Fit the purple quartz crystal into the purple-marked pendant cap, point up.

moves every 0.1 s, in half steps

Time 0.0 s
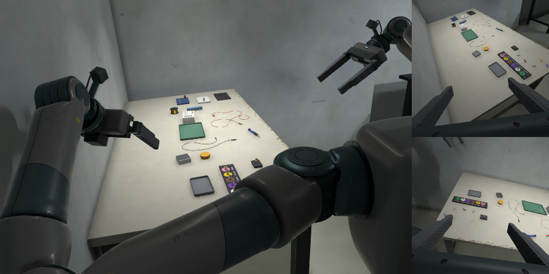C523 R596576514419558490484494599128e693590469 L445579431516565574597504476128e446578309

R502498498 L502498498
R502496498 L502494498
R502488498e498490500 L502488498e498488502
R502476498e498478500 L502476498e500478502
R502462498e500464500 L502462498e500464500
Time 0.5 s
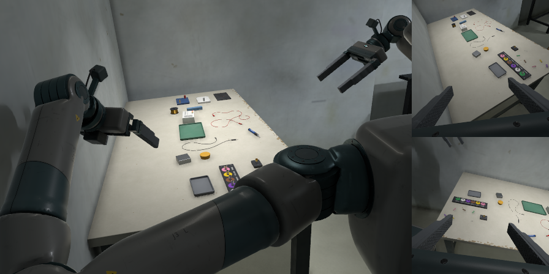C523 R596575514419558490484494599128e693589469 L445578432516565574597504476128e446577310

R502450496e498454502 L502450496e498454504
R502440498e496446502 L502440496e496450506
R502438498e496442502 L502436498e496444506
R502436498e496440502 L502436498e496440502
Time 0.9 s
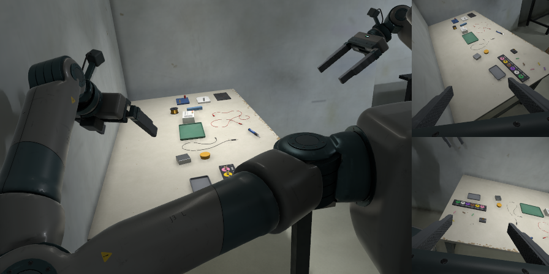C523 R596567514419558490484494599128e693581470 L445571431516566574597504476128e446569310

R502436496e498440500 L502436498e498438502
R502438496e498440500 L502436498e500438502
R502438496e500440500 L502436498e500438502
R502442498e498444500 L502440498e498444502
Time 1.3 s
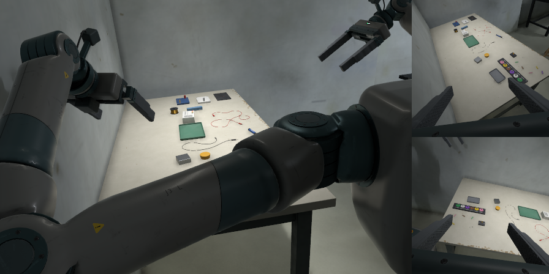C523 R596558514419558490484494599128e693571470 L445561431516566574597504476128e446559310

R502442498e498444500 L502442498e498444502
R502440498e498442500 L502440498e498442502
R502438498e498440500 L502438498e500440502
R504438498e500440500 L502436496e500438500
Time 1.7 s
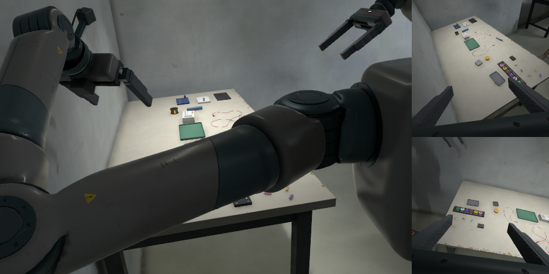C523 R596547514419558490484494599128e693562470 L444550432516565574597503476128e446550310

R504440498e498444500 L504440496e498444502
R504442498e498444500 L504442498e500444502
R502440496e498442500 L502440498e498442502
R502438496e498440500 L502438498e498438502
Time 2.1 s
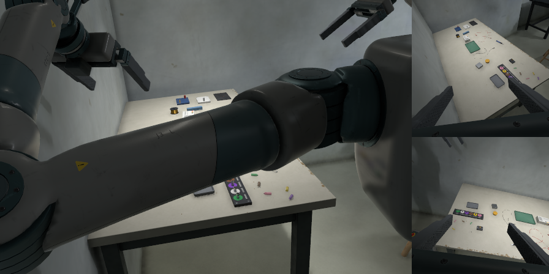C523 R596538514419558490484494599128e693553470 L445541432516565574597504476128e446541310

R502436496e498438500 L502434498e498436502
R502436498e498438500 L502436496e500436502
R502436498e498436500 L502436498e500436502
R502440498e500440500 L502440498e500438500
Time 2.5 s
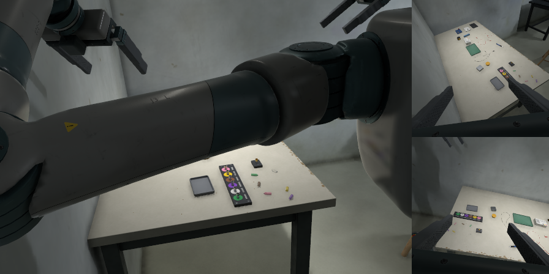C523 R596528514419558490484494599128e693543470 L445532432516565574597503476128e446531310

R502448498e500448500 L502446498e500444500
R502460498e500458500 L502458496e500454498
R502472498e500474498 L502472496e500468498
Le500484500
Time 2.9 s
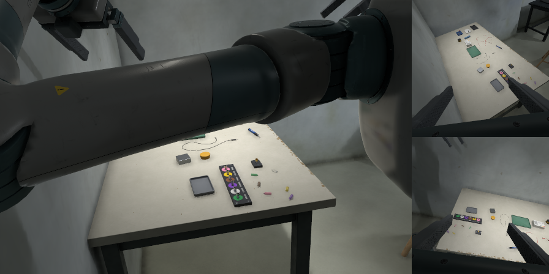C523 R596522514419558490484494599128e693536469 L444525431516565574597503476128e446524309

hold
hold
hold
L520514509504508500500
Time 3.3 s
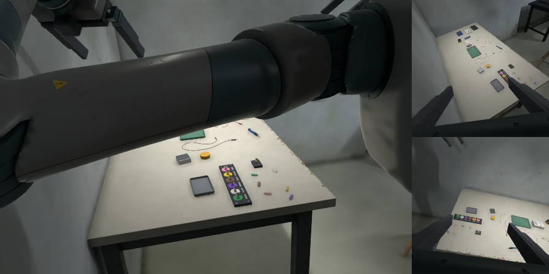C523 R596521514419558490484494599128e693535469 L444524432516565574597504476128e446523309

L539536520506518498500
R504498496 L560564535508530496500
L574584546510536494500
L580596552510538494500
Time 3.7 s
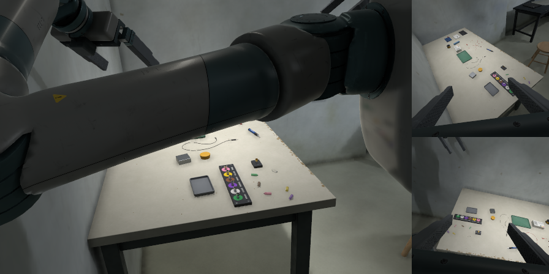C523 R596521514419558490484494599128e693535469 L453535437529562573592503461128e445528311

L581602556510536494500e482546533
L581604556510534494500e480540541
L579606556508530496500e478534545
L577608556506528496500
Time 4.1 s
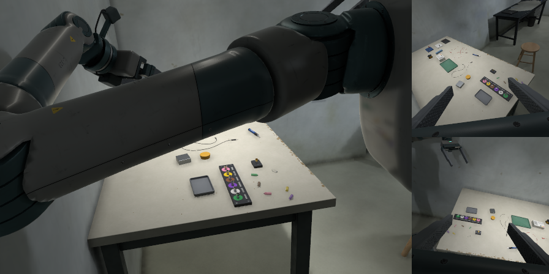C523 R596521514419558490484494599128e693535469 L465552447544557570584503445128e442535317

L575610556504526496500
L573610556502524496500
L572612553502522498500e469508573
L572612553502518498500
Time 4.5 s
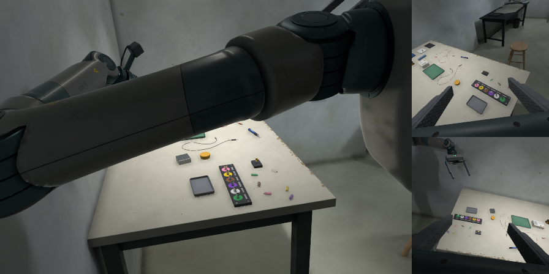C523 R596521514419558491484494599128e694535469 L477570456554555564575502434128e438537326

L570614553500516500500
L570614553500514500500
L570614551498512500500
L570614551498510502500
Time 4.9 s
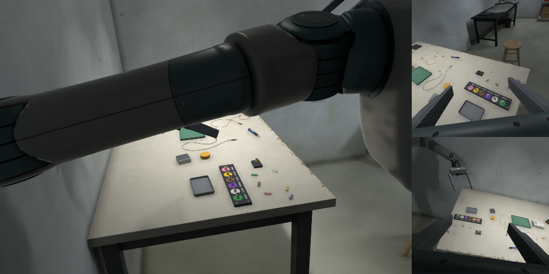C523 R596521514419558491484494599128e694535469 L488588465560554559570502428128e433536341

L568616549496508502500e470462635
L570618547496506504500
L572618545496504504500
L574618542494500508500
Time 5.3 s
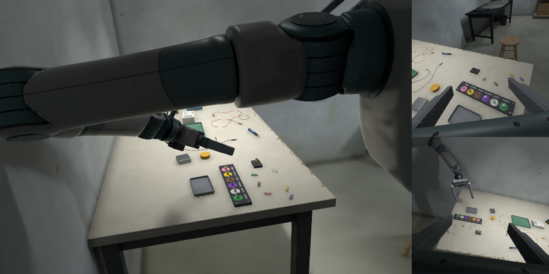C523 R596521514419558491484494599128e694535469 L499606473561556556567501426128e429530362

L574618538492496510500
L577614530489492512500
L577606522487488511500e531480686
L570590511487484511500e536492660
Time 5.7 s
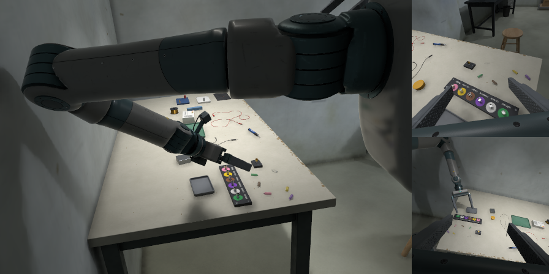C523 R596521514419558490484494599128e694535469 L511624479556562555570500428128e430527390

L558574499485480513500e538498634
L543552490487484511500e532502596
L525528489492490510500e521504557
Le511500529
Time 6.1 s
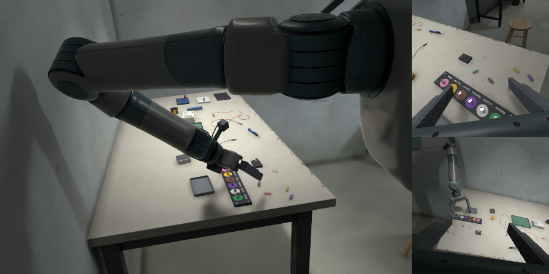C523 R596521514419558490484494599128e694535469 L517632478549567556575500434128e435527406

hold
hold
R502498498
L504498498500500500460
